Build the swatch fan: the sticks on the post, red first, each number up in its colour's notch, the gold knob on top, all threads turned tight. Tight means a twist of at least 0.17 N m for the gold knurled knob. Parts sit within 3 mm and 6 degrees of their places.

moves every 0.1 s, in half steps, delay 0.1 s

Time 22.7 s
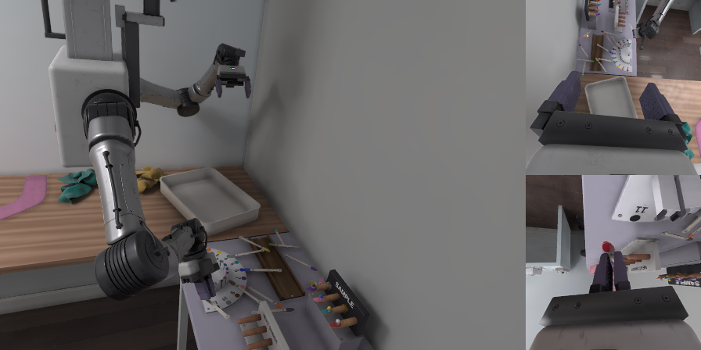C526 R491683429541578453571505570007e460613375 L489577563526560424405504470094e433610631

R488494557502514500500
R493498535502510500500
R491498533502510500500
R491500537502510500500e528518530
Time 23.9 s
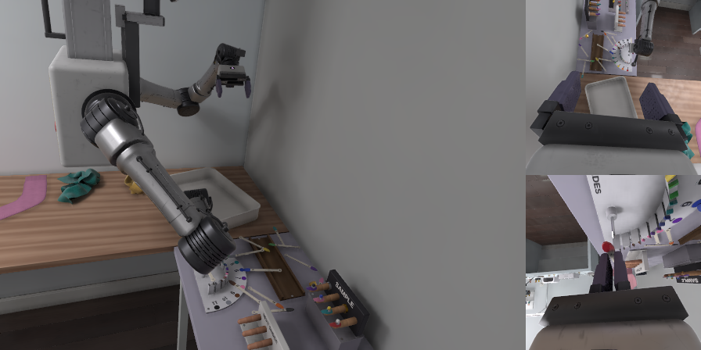C526 R483681461526581447589502546007e489623407 L489577563526560424405504470094e433610631

R474504599506528501500e548508616
R480514586504522501500e536502600
R486520555504514501500e524496572
R493518523502508500500e515492538
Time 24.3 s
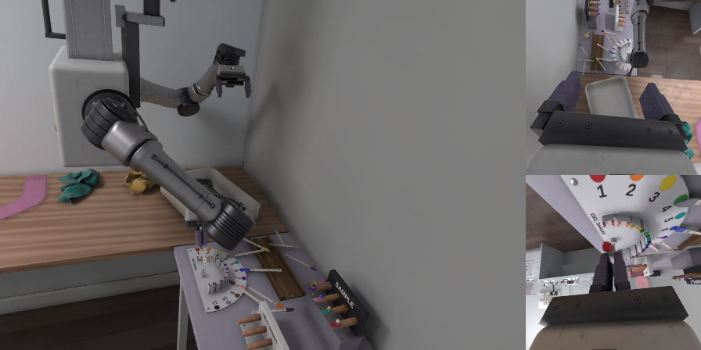C526 R478683480517582446595501531007e500624430 L489577563526560425405504470094e433610631

R497512506e508492515
hold
hold
hold
R502502500
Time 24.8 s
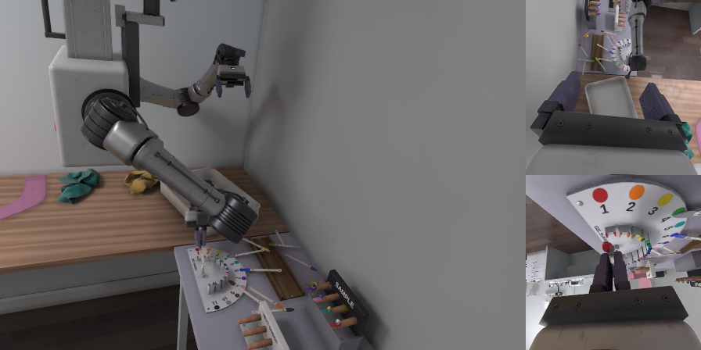C526 R478685482516583446596501529007e502622435 L488577563526560424405504470094e433610631

R502506500e505494505
R502510500e507492509
R502510500e507492509
R500510500e507492509
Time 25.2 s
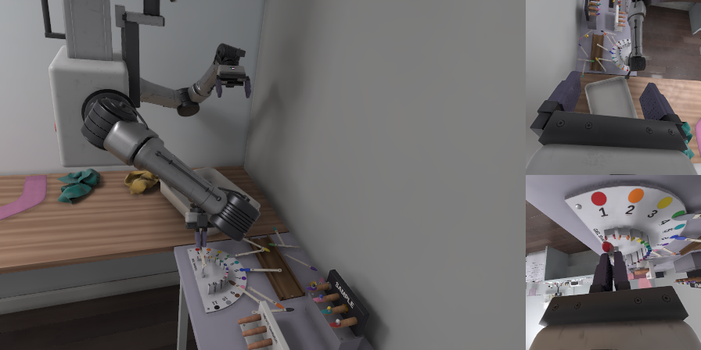C526 R478686482516583446596501529007e502622436 L488577563526560424405504470094e433610631

R500512500e507490509
R500512500e506490511
R500510500e506492511
R500510500e505494509
